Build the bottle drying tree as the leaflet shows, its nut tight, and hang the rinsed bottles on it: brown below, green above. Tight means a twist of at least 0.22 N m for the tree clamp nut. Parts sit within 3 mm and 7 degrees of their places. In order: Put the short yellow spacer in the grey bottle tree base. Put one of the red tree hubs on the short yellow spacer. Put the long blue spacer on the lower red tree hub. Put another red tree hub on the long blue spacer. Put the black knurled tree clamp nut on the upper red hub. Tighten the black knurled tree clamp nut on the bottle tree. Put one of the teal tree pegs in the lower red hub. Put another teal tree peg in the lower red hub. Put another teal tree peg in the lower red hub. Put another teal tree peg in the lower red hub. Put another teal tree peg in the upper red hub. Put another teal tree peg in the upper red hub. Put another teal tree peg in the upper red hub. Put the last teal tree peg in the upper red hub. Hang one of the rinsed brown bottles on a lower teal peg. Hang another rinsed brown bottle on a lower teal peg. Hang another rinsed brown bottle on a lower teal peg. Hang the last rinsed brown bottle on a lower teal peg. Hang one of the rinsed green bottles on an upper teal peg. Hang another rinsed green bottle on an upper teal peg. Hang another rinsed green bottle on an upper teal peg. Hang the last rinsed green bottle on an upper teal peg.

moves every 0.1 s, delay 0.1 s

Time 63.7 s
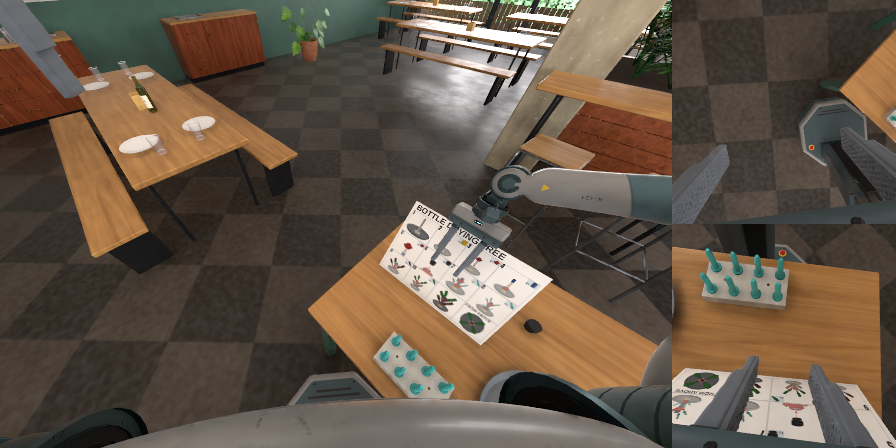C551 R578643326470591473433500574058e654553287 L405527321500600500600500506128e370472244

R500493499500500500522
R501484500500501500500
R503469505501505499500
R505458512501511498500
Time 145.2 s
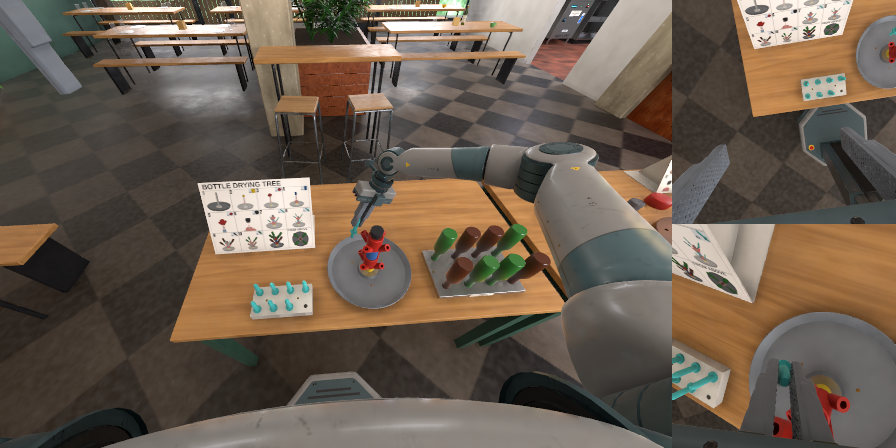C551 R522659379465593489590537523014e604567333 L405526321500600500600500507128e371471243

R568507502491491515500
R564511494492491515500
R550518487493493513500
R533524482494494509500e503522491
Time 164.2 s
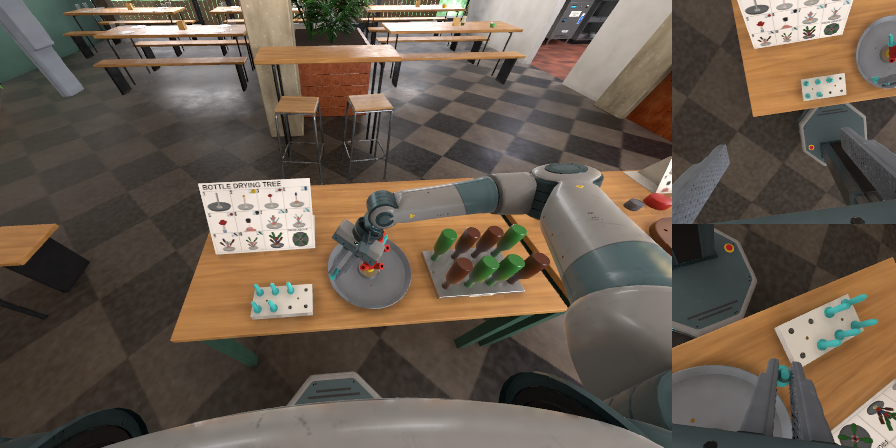C551 R503655327457589486418468548014e613574327 L405527321500600500600500507128e371471243

R569514517513492509500
R568519517513493508500
R567522517513493508500e548498450
R565525517512493507500
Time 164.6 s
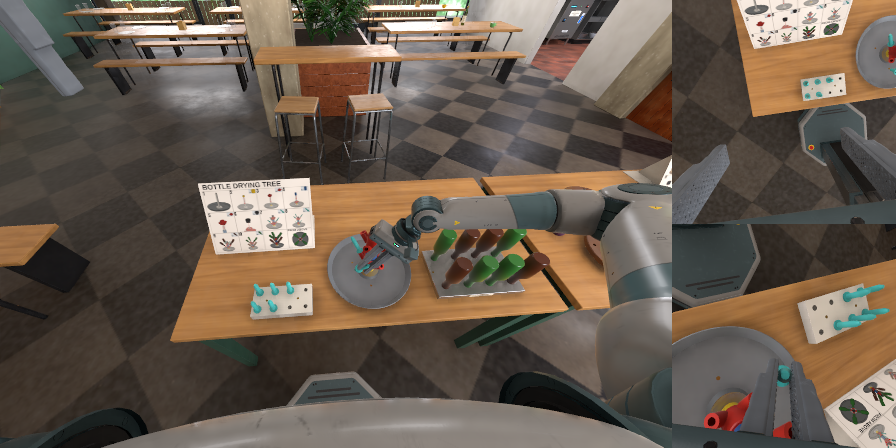C551 R524658333449586494419454536014e635574310 L405527321500600500600500507128e370471243

R558524515511494507500
R550523513510495506500
R537517510508497504500
R526512507506498502500
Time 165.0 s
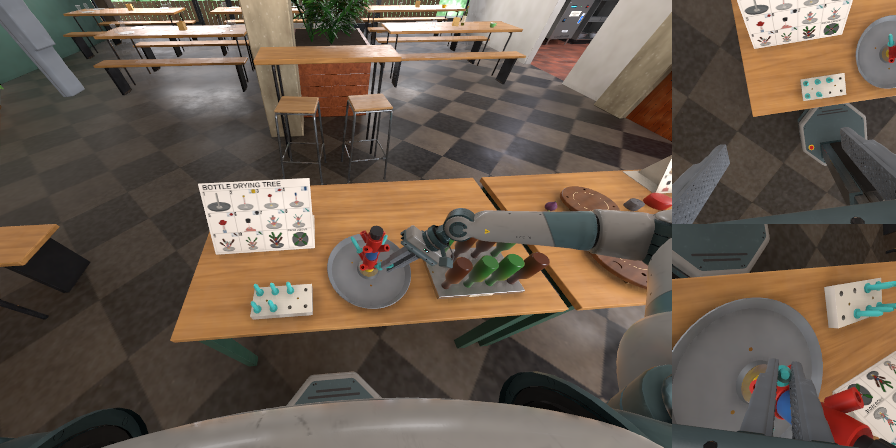C551 R543666338442582500421444524014e646574296 L405527321500600500600500507128e370471243

R515507503
hold
hold
hold
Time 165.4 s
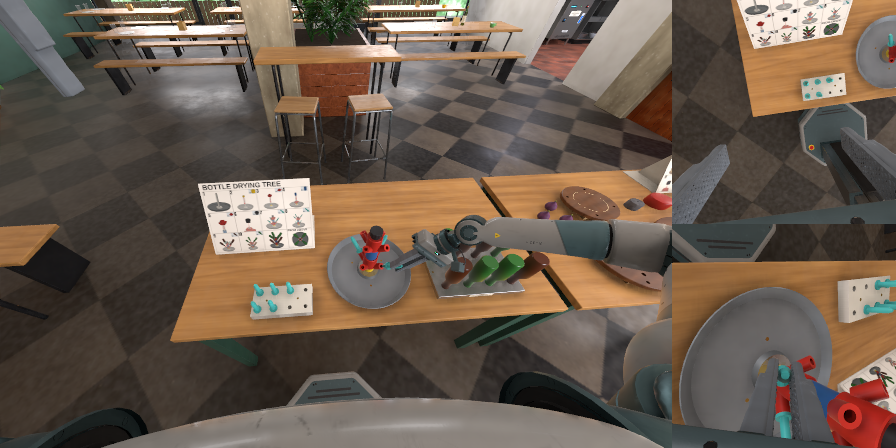C551 R550670340441580503422441520014e649575291 L405527321500600500600500507128e370471243

hold
R500499499500499501500
hold
R499502501
R497506503499499501500
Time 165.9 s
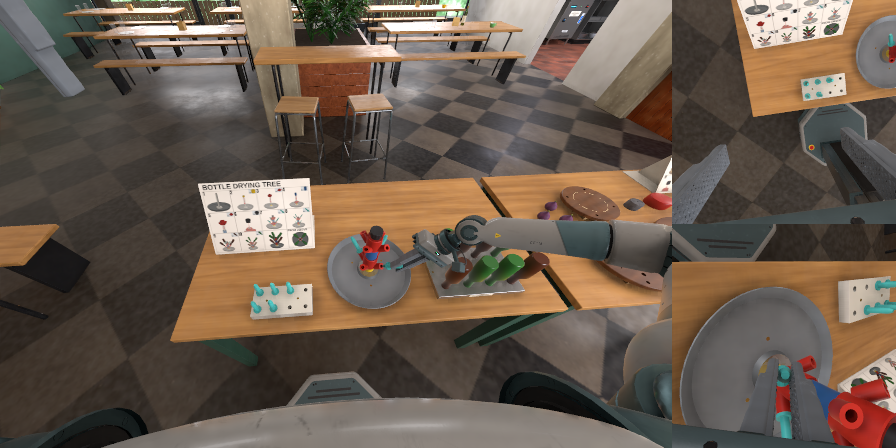C551 R550670340440580503422441519014e649575291 L405527321500600500600500507128e370471243

R496509504
R494510505
R493512506
R491513506
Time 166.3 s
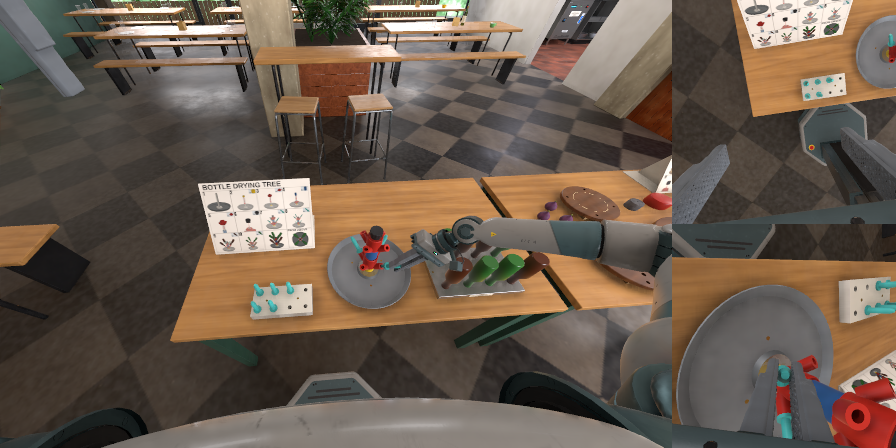C551 R549672342439580502422440519014e647577293 L405527321500600500600500506128e370471243

R492512506
R493510505
R495506503
hold
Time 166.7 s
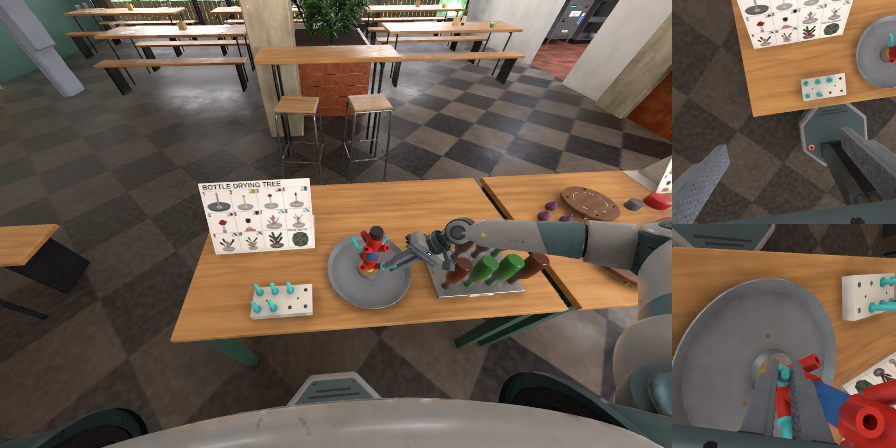C551 R547676344439580502422440519014e644580296 L405527321500600500600500507128e370471243

R499501500
hold
hold
hold
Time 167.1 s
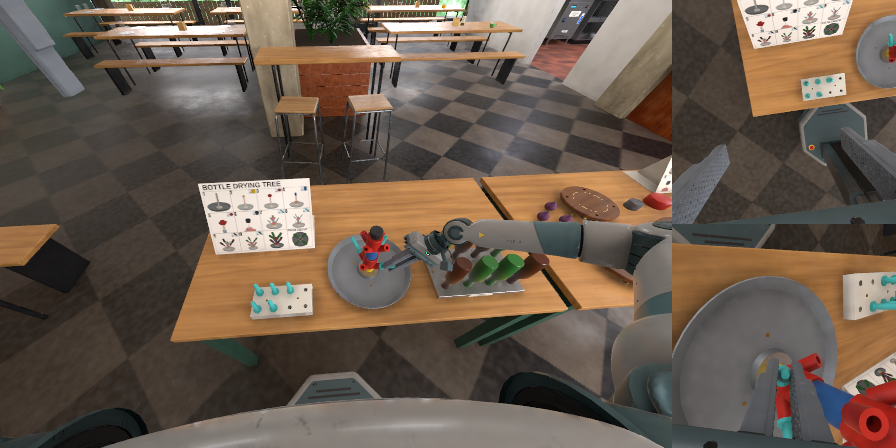C551 R546677345439579502422440519014e644581297 L405527321500600500600500507128e370471244

R500500500500500500516
hold
R500499499
R501497498
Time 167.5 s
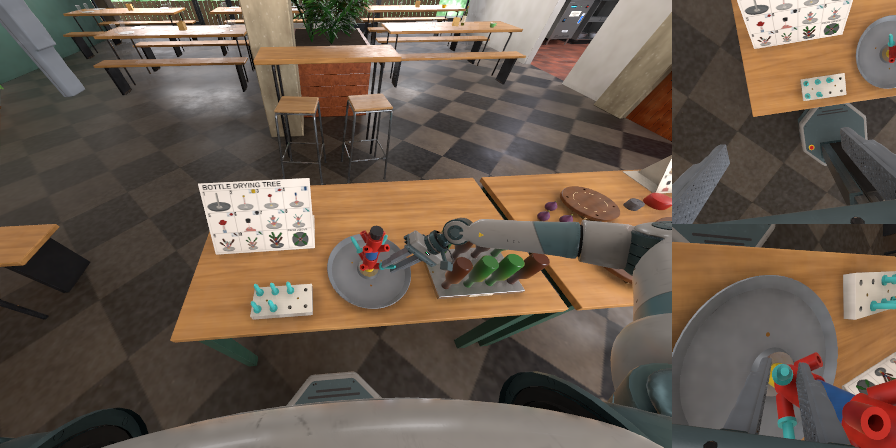C551 R546677345439579502422440519030e644581296 L405527321500600500600500507128e370471243

R503494496
R505490493
R511482488
R515475485
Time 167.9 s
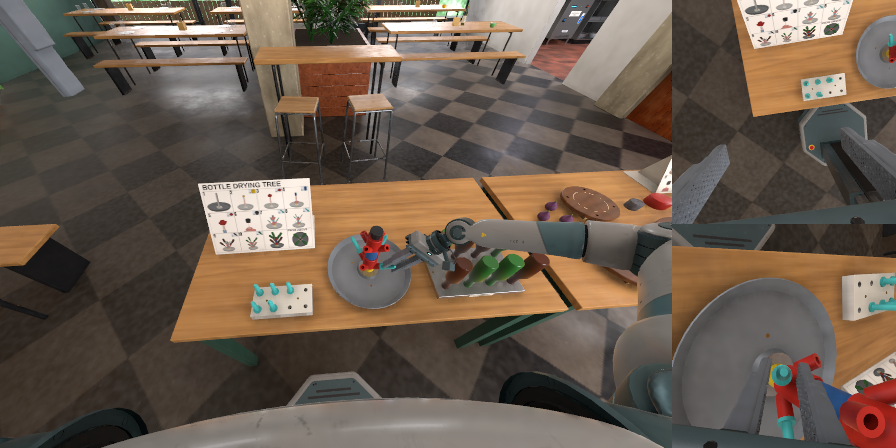C551 R547676343439579502422440519030e645580295 L405527321500600500600500506128e370471243

R512470483499501499500e515479486
R502468485498502498500
R483466487495503496500
R466465490492504494500
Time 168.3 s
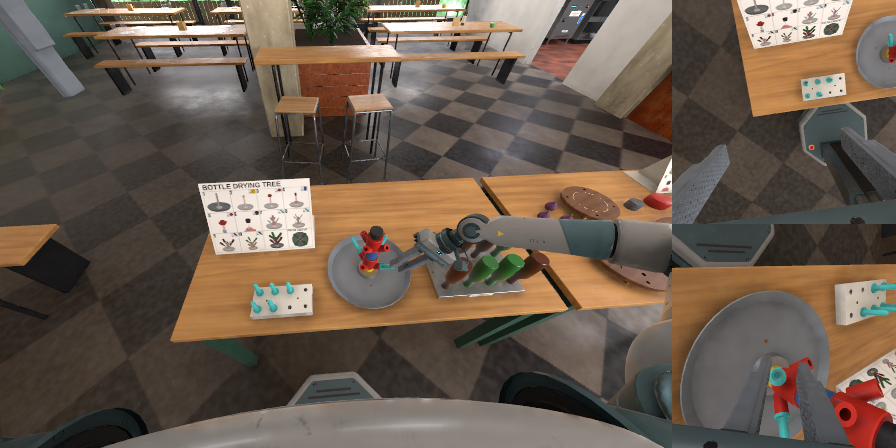C551 R550667339440580502422441521030e649574291 L405527321500600500600500507128e370471244

R451464493490505493500
R444466495489506493506
R439471497488507492500e456492555
R437476497488507492500e448492558
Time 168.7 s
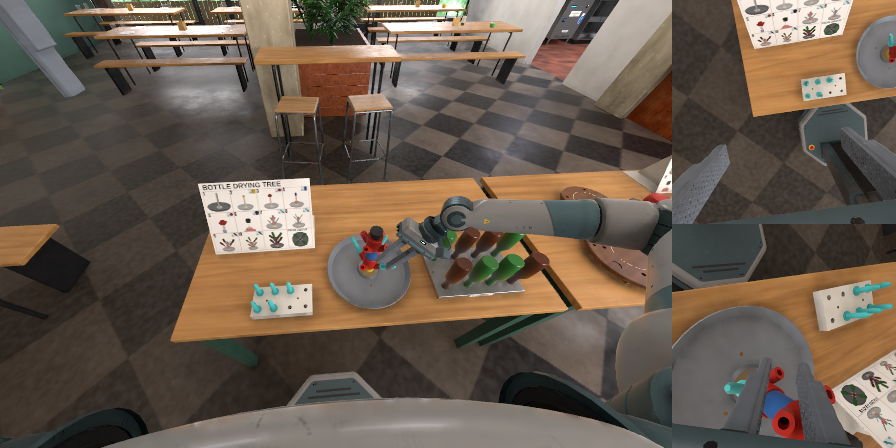C551 R535656337446584496419450531030e644571300 L405527321500600500600500507128e371471243

R434485497488507491500
R433494496488507491500
R432504496489508491500
R433511497489508491500
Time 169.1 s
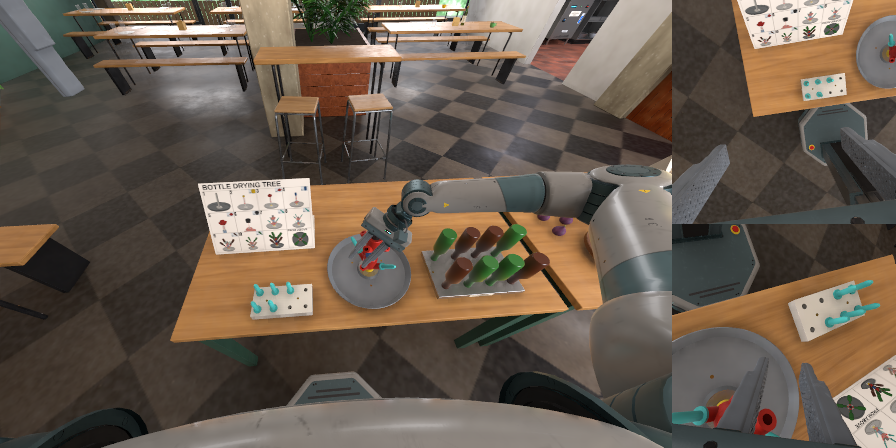C551 R515652336454588488418463544036e627569319 L405527321500600500600500506128e371471243

R434517497489508491500e421511541
R435522497490508491500
R437526497490507491500
R438529497491507491500
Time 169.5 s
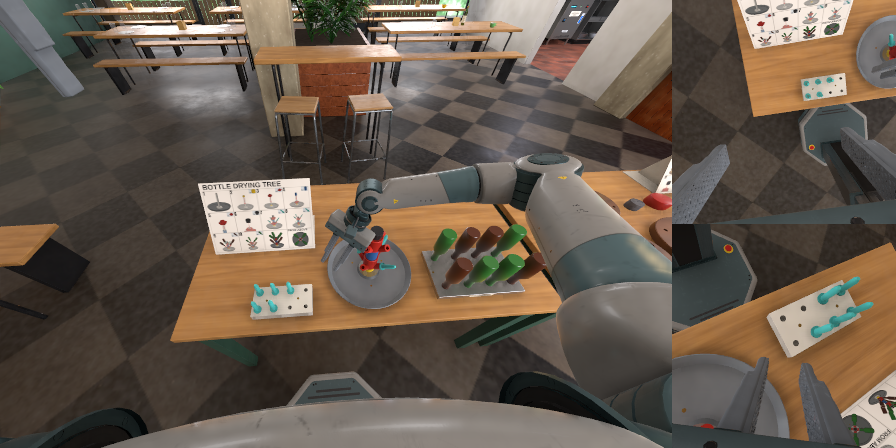C551 R493657336462590481419478554036e603572332 L405527321500600500600500506128e371471243

R440531497491507492500
R443532497492507492500
R450530498493506493500
R457526498494506494500
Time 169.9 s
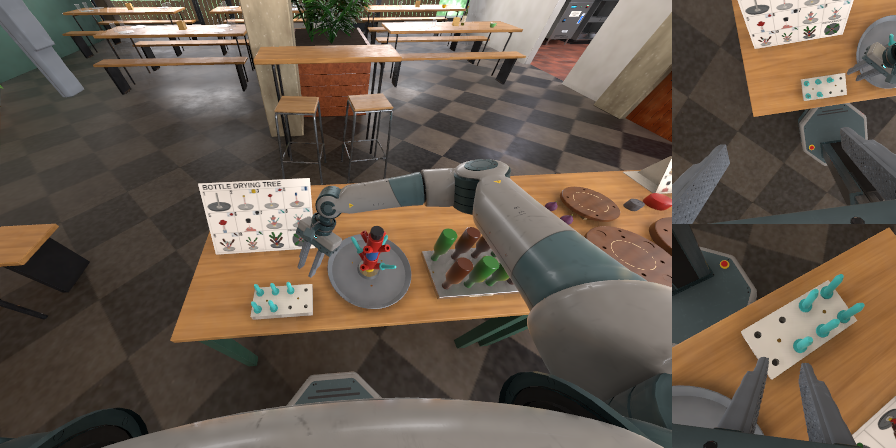C551 R474668336469591473422492562036e578580338 L405527321500600500600500506128e371471243

R469520498496504496500
R479514498497503497500
R489507499
hold
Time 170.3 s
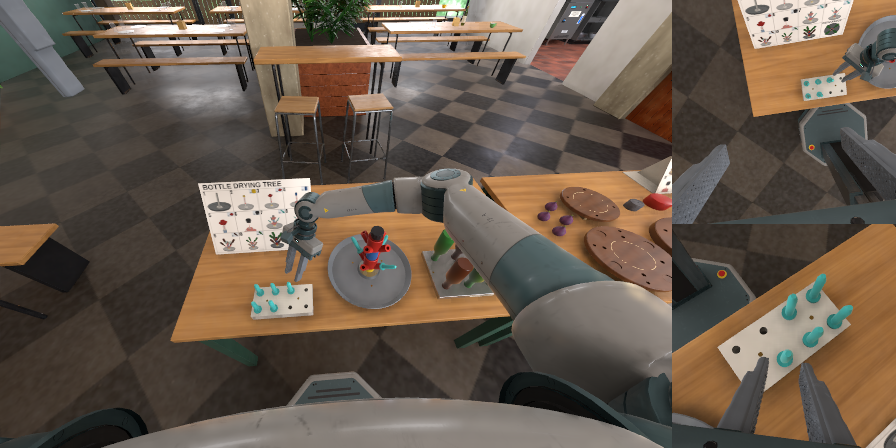C551 R464674335473591469424500566036e562585338 L405527321500600500600500506128e371471243

hold
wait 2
R500503497
R498508496
R496517493
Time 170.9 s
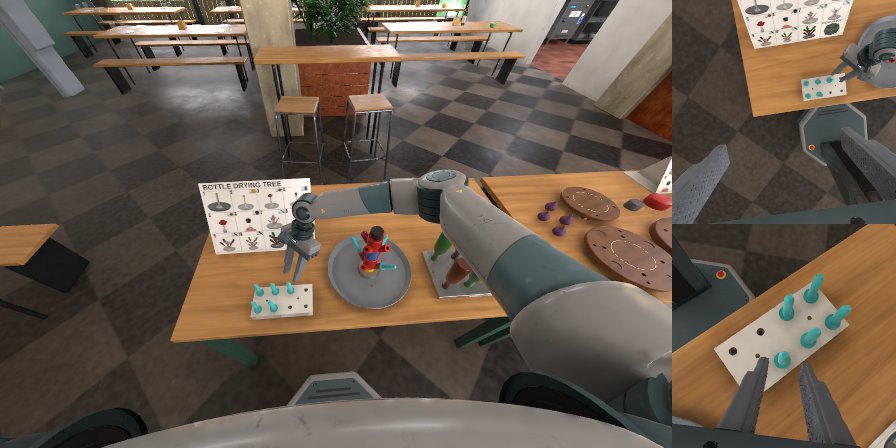C551 R463675335473591469425500566036e560586338 L405527321500600500600500506128e371471243

R493524491
R492528489
R492528489
R494523491
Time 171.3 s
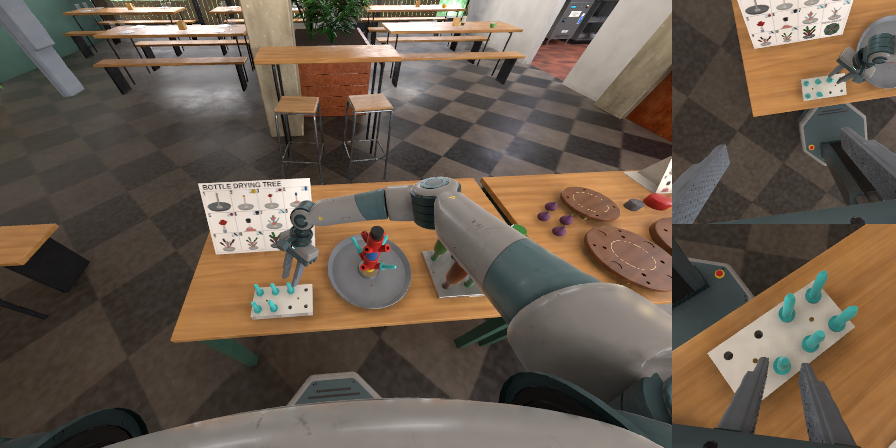C551 R461682333473591469425500566036e557591336 L405527321500600500600500507128e371471243

R496516493
R498509496
hold
hold
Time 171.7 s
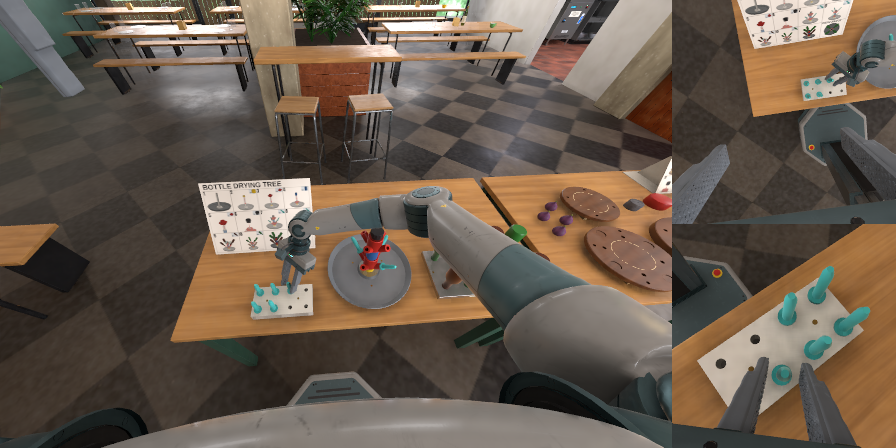C551 R459688331473591469425500566036e555595334 L405527321500600500600500507128e371471243

hold
R501499499500500500464
hold
hold
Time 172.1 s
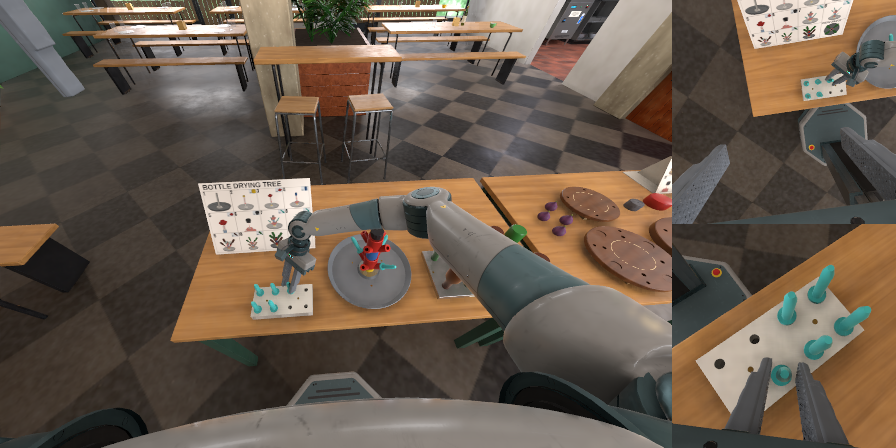C551 R459689331473591469425500566015e555595334 L405527321500600500600500506128e371471243

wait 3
R501492499
R501485499e501488505
R502476499e504483507
R505471500501500499500
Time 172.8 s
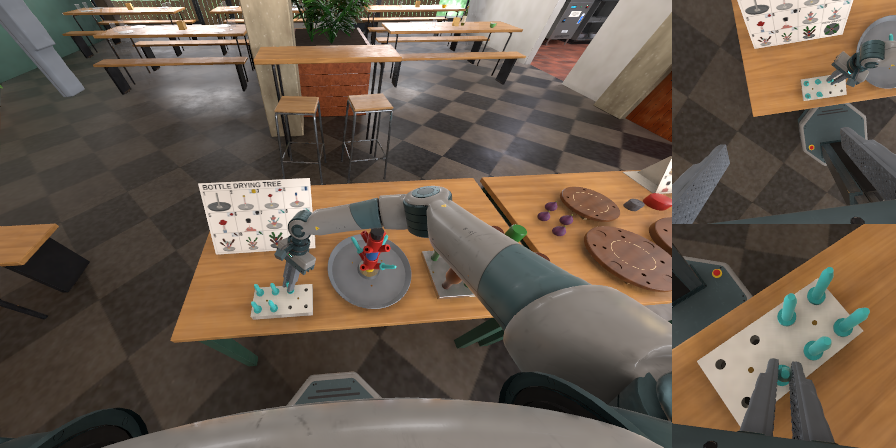C551 R459687331473591469425500566014e555594335 L405527321500600500600500507128e371471243

R519471501503497496500
R535473503507494491500
R555479505511490486500
R569483507514488481500
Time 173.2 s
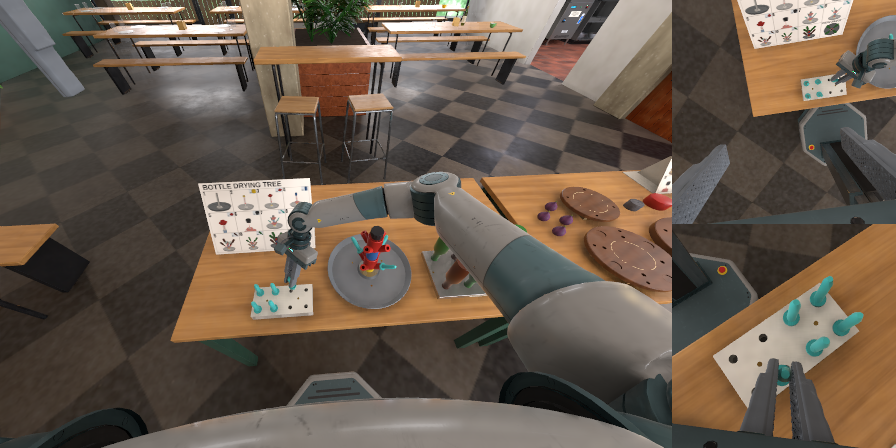C551 R463679331477593472423500564014e558586338 L405527321500600500600500507128e371471243

R578486509515486479500
R582488510516486477500
R584489511516486477500e511460507
R583490511516486477500
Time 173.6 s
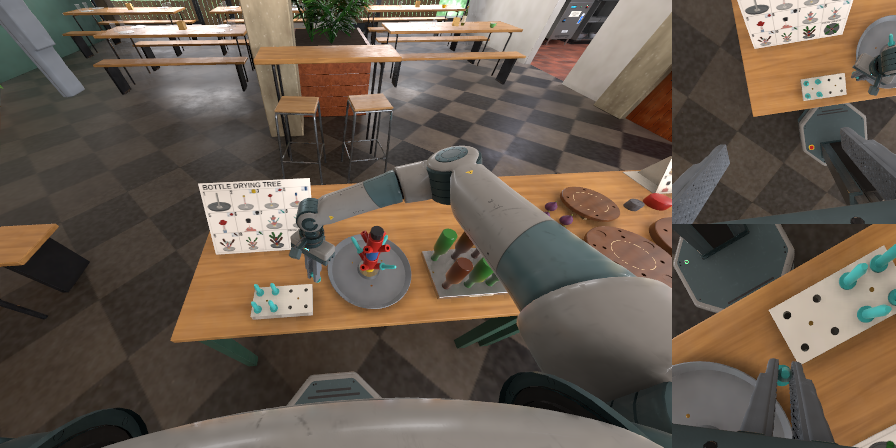C551 R486674334500599486416507554014e564573341 L405527321500600500600500506128e371471243

R576490510515487479500
R566491509513488482500
R550493506510491486500
R535496504507494490500
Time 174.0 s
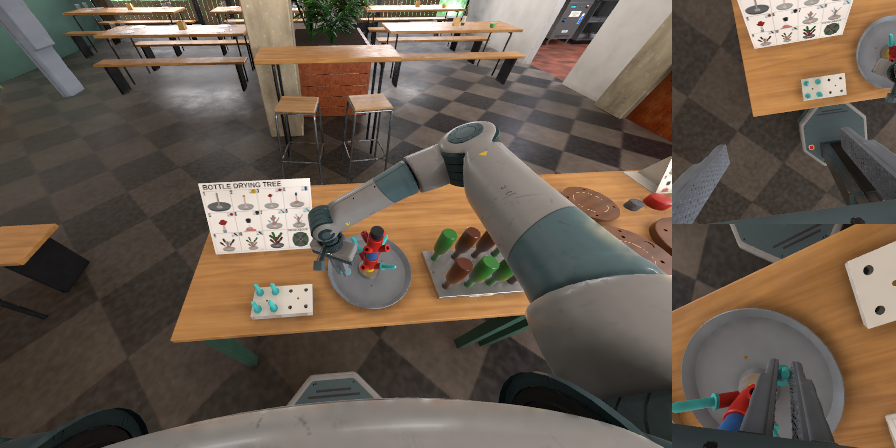C551 R510671337523597504412519543014e567562343 L405527321500600500600500507128e371471243

R520497502505497494500
hold
hold
R502500499500500499500
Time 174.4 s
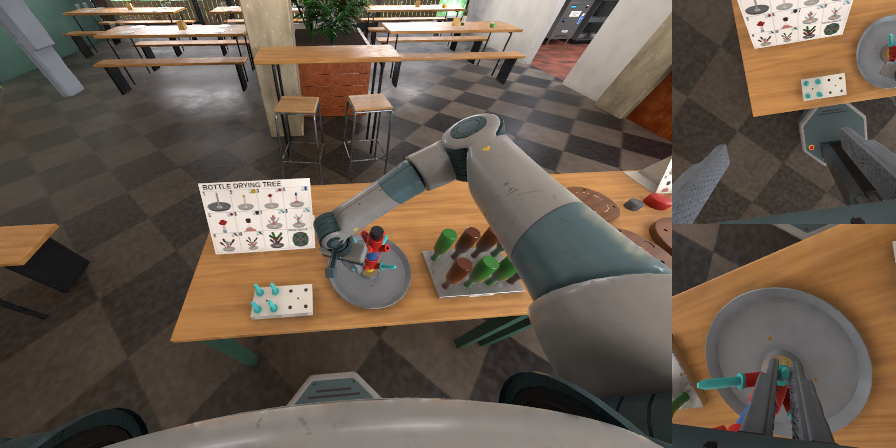C551 R518670339531594512411524540014e568560343 L405527321500600500600500507128e371471243

hold
hold
hold
R501499499
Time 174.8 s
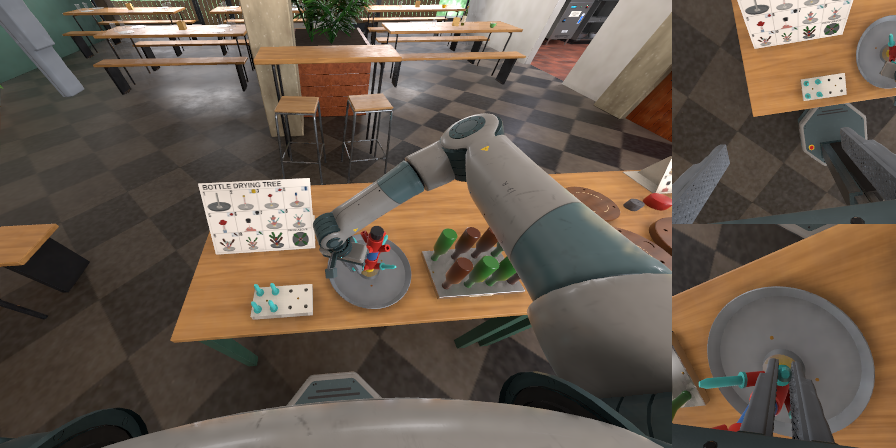C551 R519670339532594512412525540014e567560343 L405527321500600500600500506128e371471243

hold
R502503501
R503506503
R505510505
R506510506
R507512507
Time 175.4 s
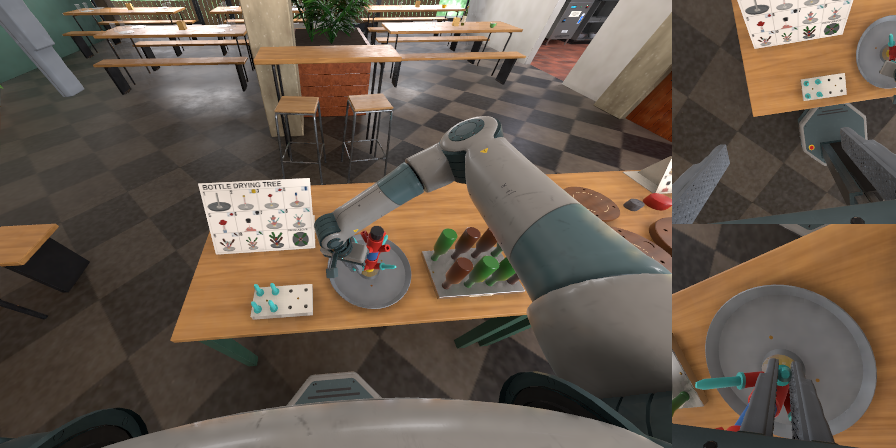C551 R519672340532594511412525540014e568561343 L405527321500600500600500506128e371471243

R508513508
R508513508
R507511506
R505507504
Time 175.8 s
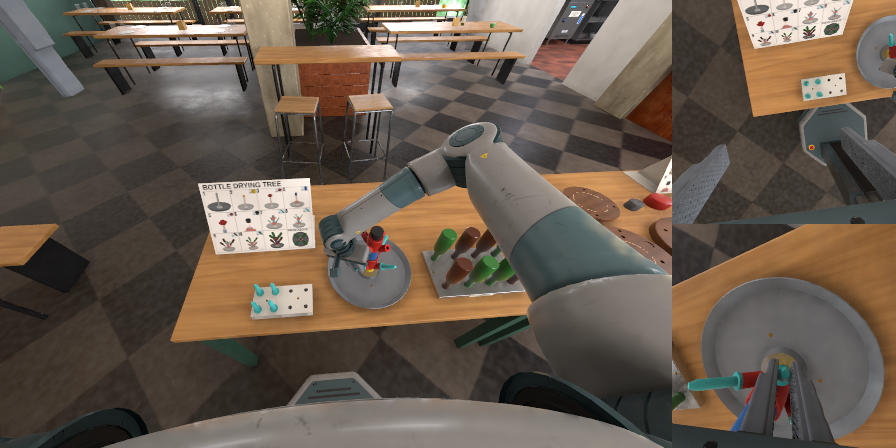C551 R522677342532594511412525540014e569563343 L405527321500600500600500506128e371471243

hold
hold
hold
hold
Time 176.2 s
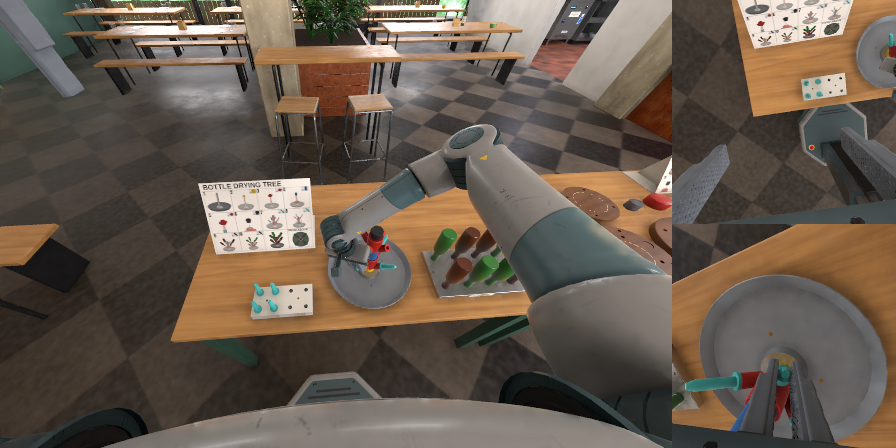C551 R522678343532594511412525540014e570565343 L405527321500600500600500507128e371471243

hold
R502500500500500501516
hold
R501499500
R501498500
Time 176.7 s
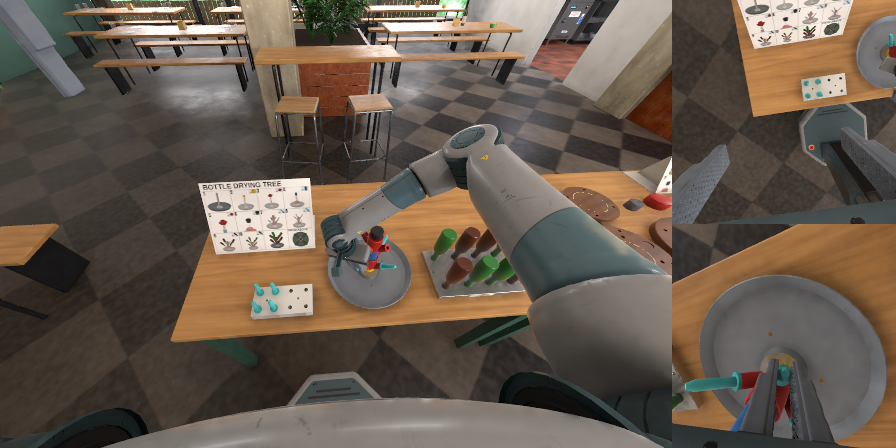C551 R522677343531594511412524540014e570564343 L405527321500600500600500507128e371471243

R498495497
R495490492
R490481486
R484475481
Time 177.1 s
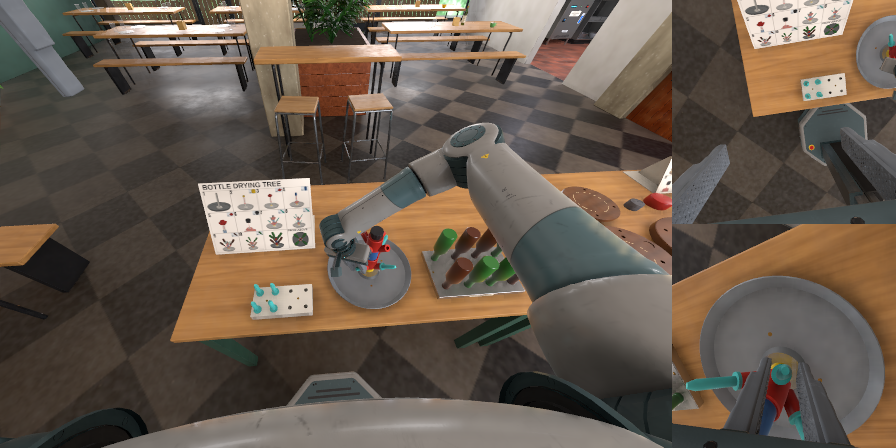C551 R521676342531594511412524540030e570564342 L405527321500600500600500506128e371471243

R476476478499503503500e485487502
R467482477497507506500
R453490477494513511500
R439497475492519516500
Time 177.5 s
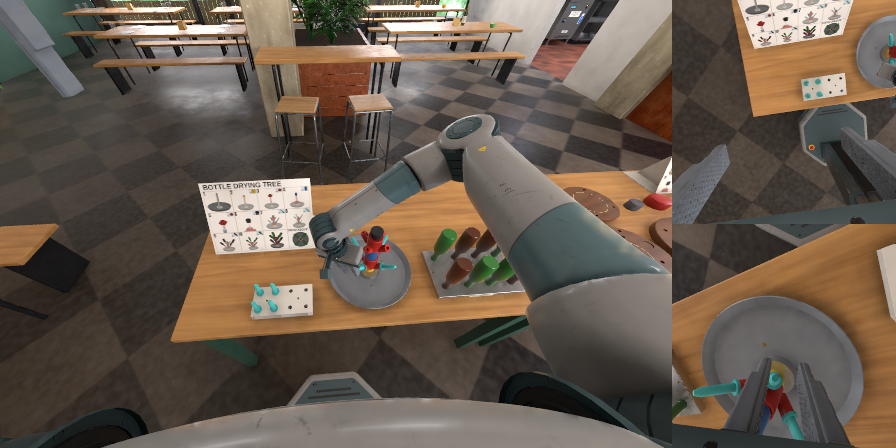C551 R513669336528596509412521543030e566560343 L405527321500600500600500507128e371471243

R430503475490523519500
R426506475489524521500
R424508476489525522500
R424508477490525523500
